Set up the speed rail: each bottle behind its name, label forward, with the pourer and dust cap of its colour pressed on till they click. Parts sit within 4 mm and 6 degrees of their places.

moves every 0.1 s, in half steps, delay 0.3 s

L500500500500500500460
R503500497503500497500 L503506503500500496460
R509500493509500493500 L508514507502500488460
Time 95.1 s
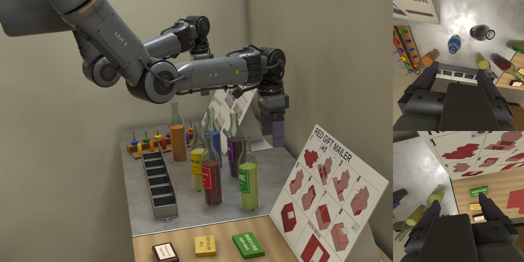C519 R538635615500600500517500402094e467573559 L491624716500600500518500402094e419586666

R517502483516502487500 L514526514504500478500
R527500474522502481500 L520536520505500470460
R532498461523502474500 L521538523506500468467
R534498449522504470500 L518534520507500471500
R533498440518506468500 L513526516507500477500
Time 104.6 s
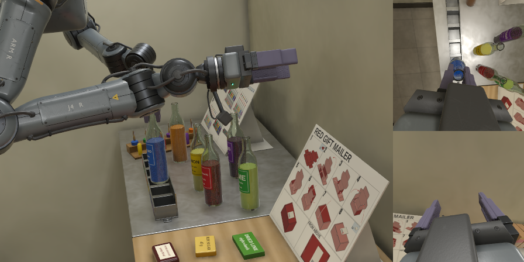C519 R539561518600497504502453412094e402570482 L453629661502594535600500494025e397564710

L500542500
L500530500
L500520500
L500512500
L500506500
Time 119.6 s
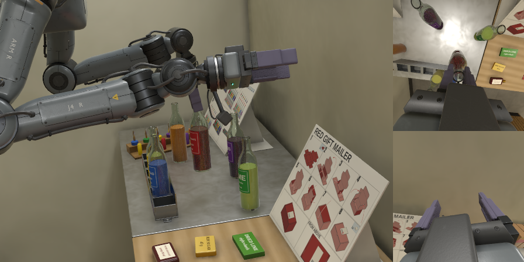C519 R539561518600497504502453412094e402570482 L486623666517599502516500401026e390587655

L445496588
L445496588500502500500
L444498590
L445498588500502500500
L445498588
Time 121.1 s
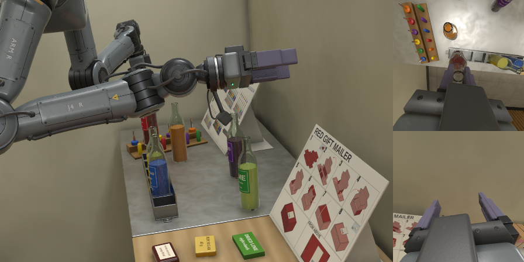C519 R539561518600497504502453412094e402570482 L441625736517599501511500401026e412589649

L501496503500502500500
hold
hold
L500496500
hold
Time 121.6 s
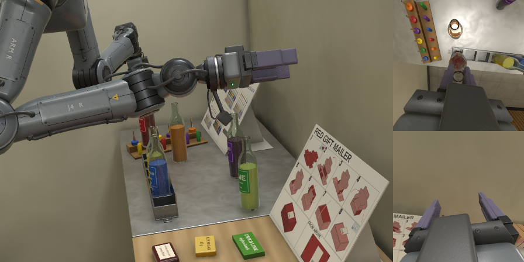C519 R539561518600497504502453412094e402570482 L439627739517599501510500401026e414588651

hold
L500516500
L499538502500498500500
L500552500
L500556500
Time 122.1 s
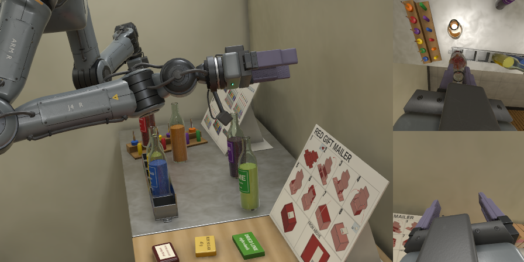C519 R539561518600497504502453412094e402570482 L439627739517599501510500400026e414588651

L500552500500500500500
L500544500
L499530502
L499520502
L499510502
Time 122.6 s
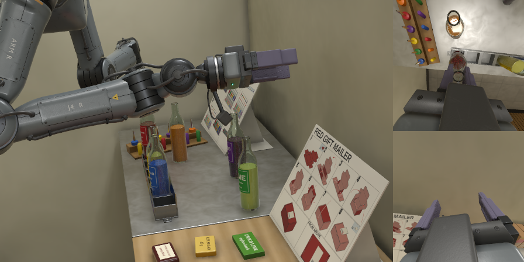C519 R539561518600497504502453412094e402570482 L439641739517599502511500401026e418588649

L500504500
L500500500
hold
hold
L500502500500500500518
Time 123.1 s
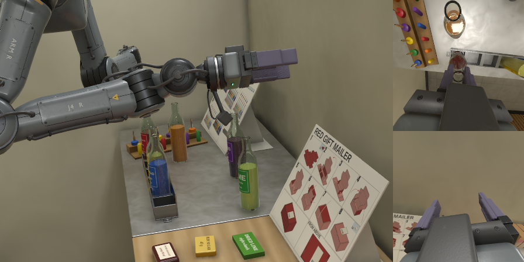C519 R539561518600497504502453412094e402570482 L439648739517599502511500401026e420588648

hold
hold
L500502500
hold
hold
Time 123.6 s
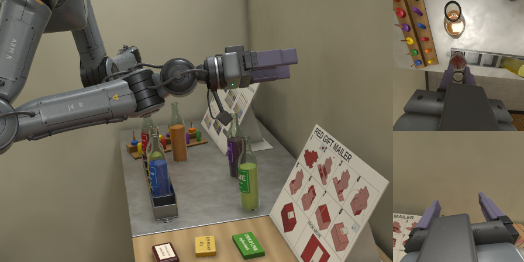C519 R539561518600497504502453412094e402570482 L439648739517599502511500401026e420588649

L500496500
L500482500
L502468501
L507458505501502498500
L517456506500504496500
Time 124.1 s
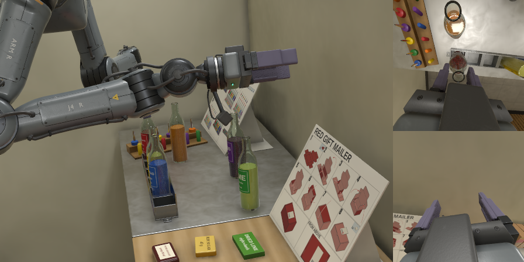C519 R539561518600497504502453412094e402570482 L439647739517599502511500401044e420588649

L536466513500508494500
L552478520502512490500
L570486524501514485500
L581490529499516485500
L573494528499516487500
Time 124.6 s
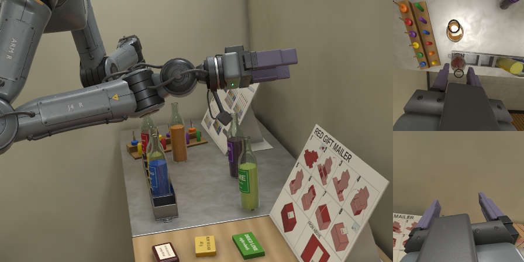C519 R539561518600497504502453412094e402570482 L443638740520598502507500400044e420588651

L557498524501512487500
L540500513501508492500
L523502507500506496500
L509502504
hold
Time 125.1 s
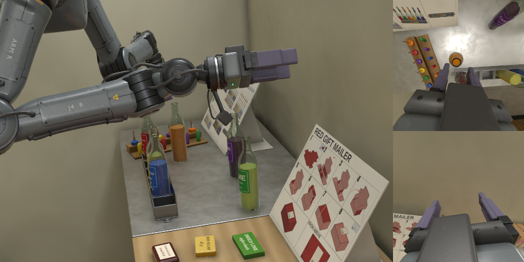C519 R539561518600497504502453412094e402570482 L462635748532595498494500400044e434584659

hold
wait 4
L498500499
hold
hold
hold
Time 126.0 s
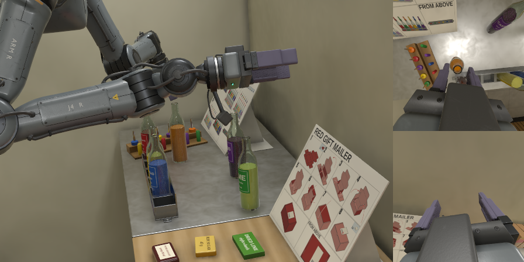C519 R539561518600497504502453412094e402570482 L465635748534594497491500400044e436583660

L500518500
L498538499
L499546497
L500546500
L499536502
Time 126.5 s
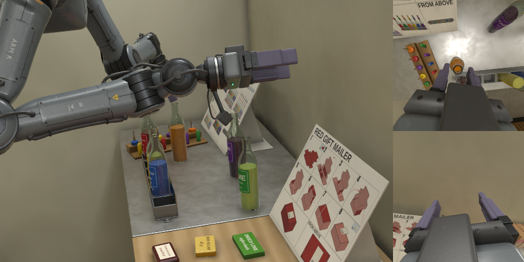C519 R539561518600497504502453412094e402570482 L465638748534594497491500400044e436583660

L499522502
L500510500
hold
hold
L500500500500500500460
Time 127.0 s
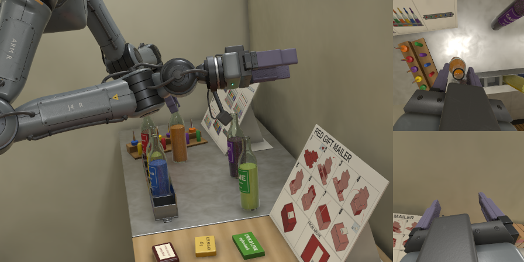C519 R539561518600497504502453412094e402570482 L465648748534594497491500400044e437582661

L500500500500500500460
L500500500500500500460
L500500500500500500460
hold
hold
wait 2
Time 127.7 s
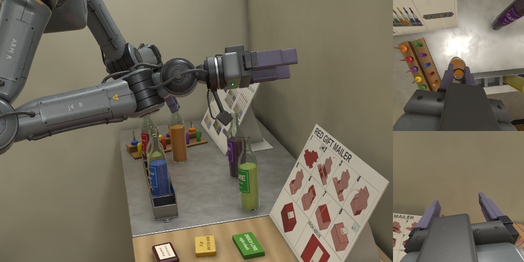C519 R539561518600497504502453412094e402570482 L465648748534594497491500400025e437582661

hold
hold
hold
L500486500500492500500
L500472500500484500500
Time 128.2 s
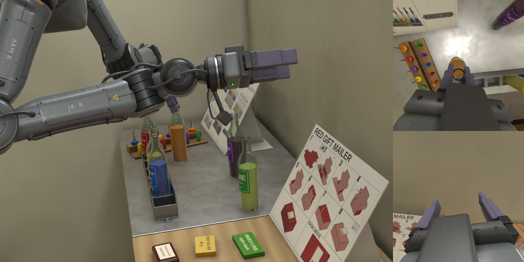C519 R539561518600497504502453412094e402570482 L465648748534594497491500400025e437582661

L503452503501474498500
L502436505501466498500
L500432504500466500500
L499438502500464500500
L498442499501464498500
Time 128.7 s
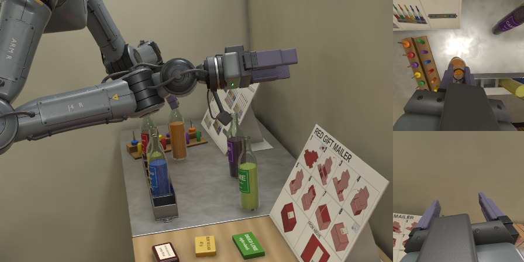C519 R539561518600497504502453412094e402570482 L465643748534594501503500400025e437583658

L497448492501464498500
L493460480500464500500e461512483
L488474470500464500500e454512476
L484484462500464500500e451512466
L483492455500464500500e443512464
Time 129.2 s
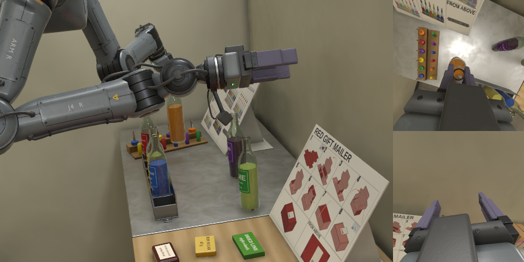C519 R539561518600497504502453412094e402570482 L465626748532594512537500407025e431585654

L480496452500464500500e436510465
L479498449500464500500e426508474
L478496451502464501500e415506487
L480496452500464500500e406500505
L480496452500464500500e396494527
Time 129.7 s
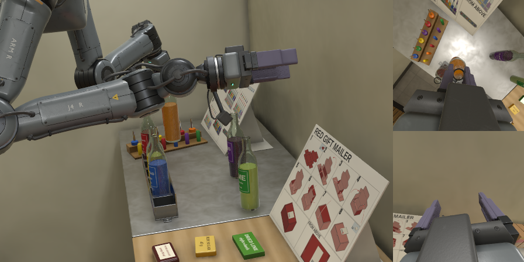C519 R539561518600497504502453412094e402570482 L460623736526594523567500426025e415588645

L481496450500464500500e384488557
L479498449500464500500e379474589
L479498449499464502500e379458617
L479498449499466502500e396438640
L477500448499466502500e429424659
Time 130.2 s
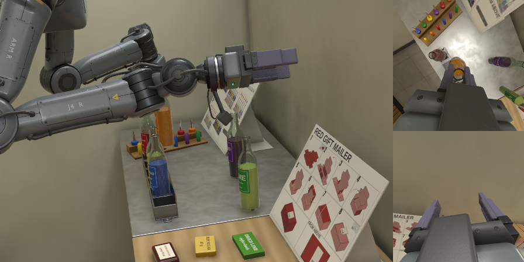C519 R539561518600497504502453412094e402570482 L455622722517594531589500454025e388587649

L478500451499464502500e467418665
L478502455501464503500
L481508465501468503500
L488510476502472501500
L495510485502480501500
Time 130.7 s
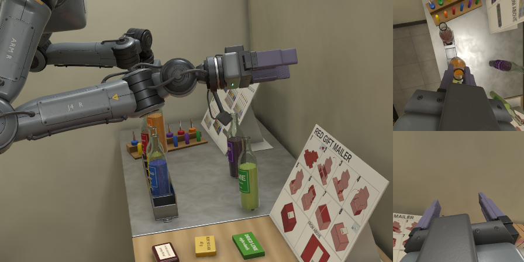C519 R539561518600497504502453412094e402570482 L449623707506594533599499486025e366570684

L498506495502488501500
hold
hold
hold
hold
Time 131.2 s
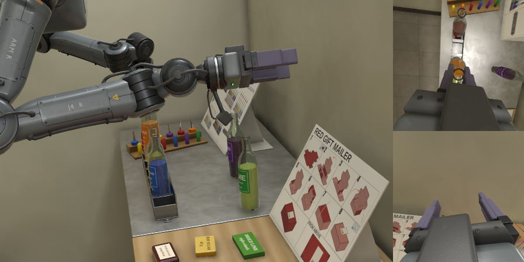C519 R539561518600497504502453412094e402570482 L445626700497594535600500509025e370562701

hold
hold
hold
L502496501
hold
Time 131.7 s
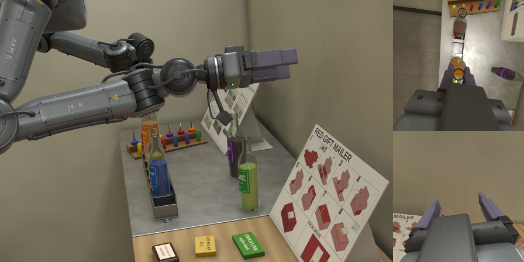C519 R539561518600497504502453412094e402570482 L445626700497594535600500509025e370562701

L501496503
hold
hold
L500504500500506500500
L500508500500512500500
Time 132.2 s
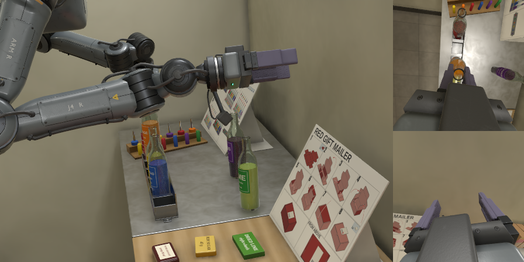C519 R539561518600497504502453412094e402570482 L446626700497594535600500509025e370562701

L500510500498514499500
L502512501498514499500
L500520500500510500500
L500530500500506500500
L500542500
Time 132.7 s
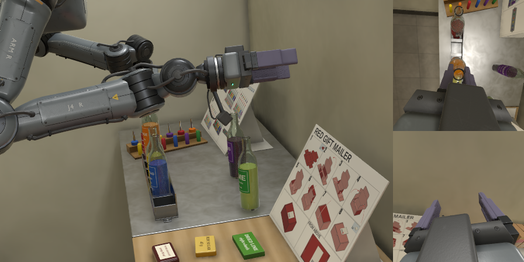C519 R539561518600497504502453412094e402570482 L446628700500594534600500502025e367565695

L501552498
L500550500500500500500
L500540500
L499528502
L500518500
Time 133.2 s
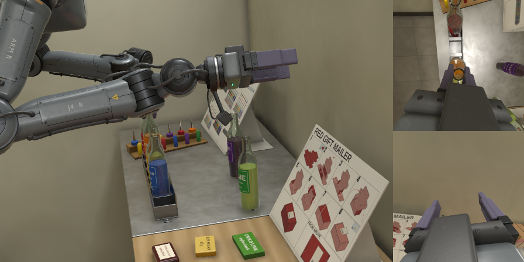C519 R539561518600497504502453412094e402570482 L446639700501594534600500496025e365576669

L500510500
L502504501
hold
hold
hold
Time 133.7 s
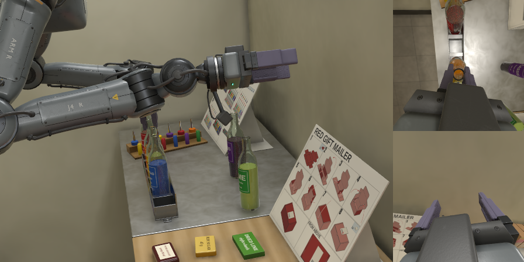C519 R539561518600497504502453412094e402570482 L446647700501594534600500496025e368580652

hold
L500504500500500500519
hold
hold
hold
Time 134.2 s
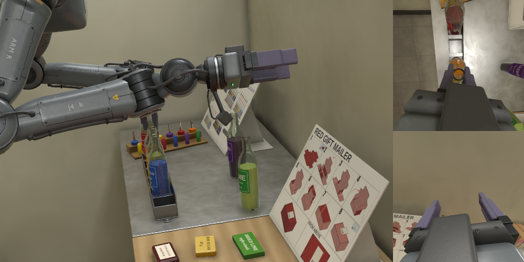C519 R539561518600497504502453412094e402570482 L446647700501594534600500496025e368580652

L500502500
hold
L500486500
L502468501
L508456501500504500500
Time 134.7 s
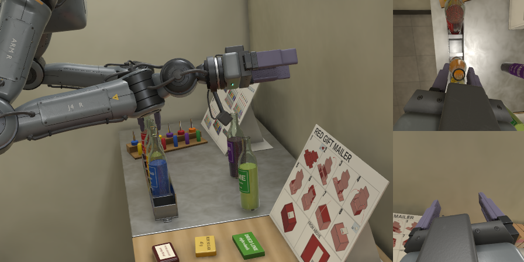C519 R539561518600497504502453412094e402570482 L446647700501594534600500496044e368580651

L519456501500508500500
L540466502497514501500
L569478505497522501500
L591488502500530500500
L602492502500534500500
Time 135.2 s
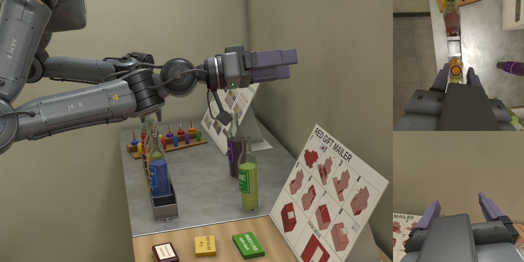C519 R539561518600497504502453412094e402570482 L448639700503594534600500493044e367577668

L606494504500536500500
L607494504500536500500
L606494502500536500500
L606492502501536498500
L606492502499536497500
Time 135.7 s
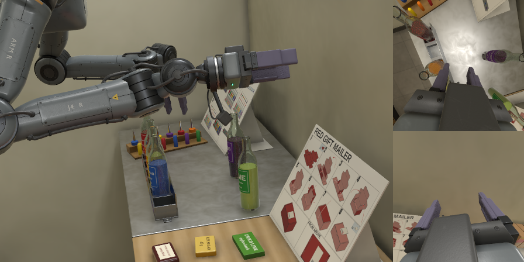C519 R539561518600497504502453412094e402570482 L472635702511594532594500466044e383583671

L604492503498536499500
L597496503500532500500
L583500501501528498500
L562506500501522498500
L536512501500512500500
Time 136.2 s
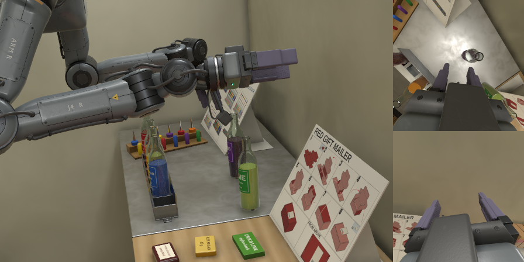C519 R539561518600497504502453412094e402570482 L502634702521594525577500436044e407588662

L516512502500506500500
hold
hold
hold
hold
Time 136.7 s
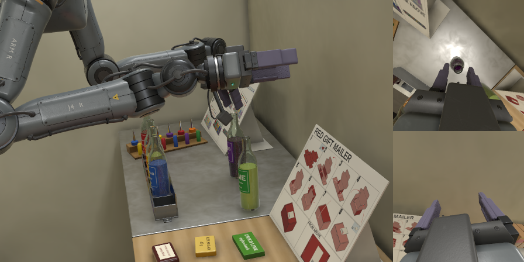C519 R539561518600497504502453412094e402570482 L516635703525594522564500423044e420587658

hold
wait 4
L500518500501500498500
L500538500
L499548497
L501544498
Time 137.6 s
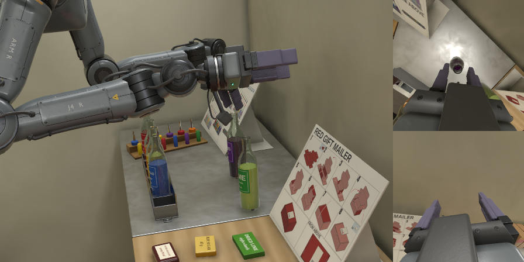C519 R539561518600497504502453412094e402570482 L517636703526594522564500423044e420587658

L502534501
L501522498
L500510500
hold
hold
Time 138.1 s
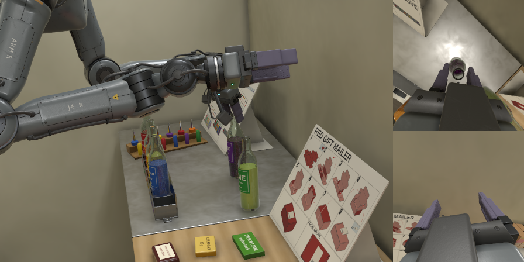C519 R539561518600497504502453412094e402570482 L517647703526594522564500423044e421587654

L500500500500500500460
L500500500500500500460
L500500500500500500460
L500500500500500500461
hold
hold
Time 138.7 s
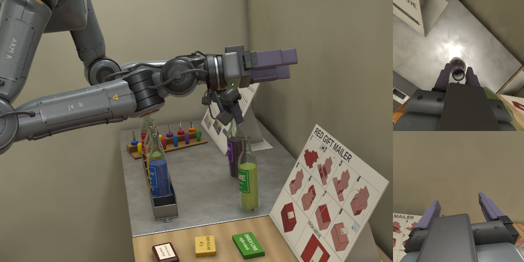C519 R539561518600497504502453412094e402570482 L517648703526594522564500423032e421587653

hold
hold
hold
hold
hold
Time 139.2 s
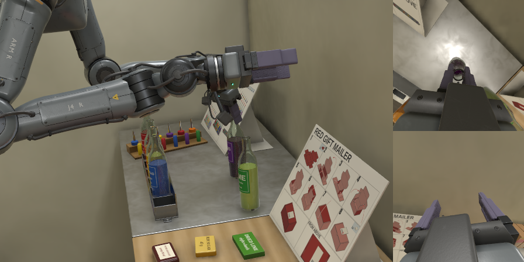C519 R539561518600497504502453412094e402570482 L517648703526594522564500423025e421587653

L500480500500498500500
L500456500502496501500
L503424503503494499500
L502406501501494498500
L496410494501494498500
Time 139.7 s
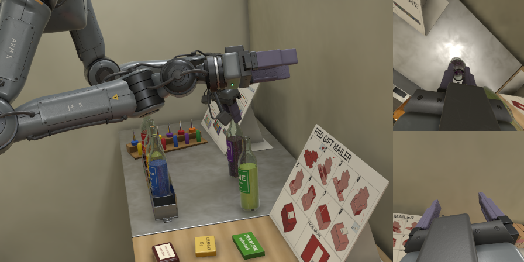C519 R539561518600497504502453412094e402570482 L516646702525594522565500424025e421587654

L490428488501494498500
L475454471501494498500
L462472454501494498500
L447486437500492500500
L439492430500492500500
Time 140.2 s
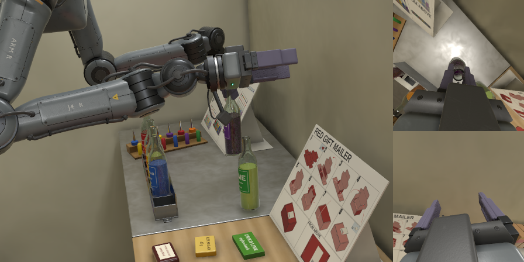C519 R539561518600497504502453412094e402570482 L514625700524594524569500428025e418587665

L434496426502492501500
L433498423502492501500
L434498426500492500500e484460588
L435498424500492500500e502454586
L433498423500492500500e520450582
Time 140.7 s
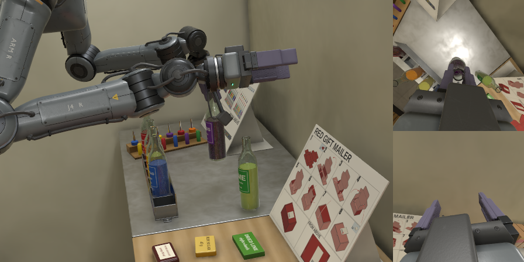C519 R539561518600497504502453412094e402570482 L498622681523594526574500433025e403583680

L432498425500492500500
L434498426502490501500
L434496426502490501500
L433496430500492500500
L429498433500492500500
